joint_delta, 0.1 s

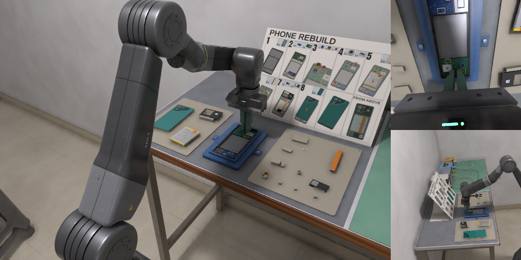R joints -4 43 68 0 68 3, 636 -27 27, 0 0 -100, -1 100 0, 6. Torso joints 382. Base. Camera -126 -405 602, 65 50 -57, 58 -82 -6

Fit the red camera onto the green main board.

R500509507502489499494 T499 B500500500
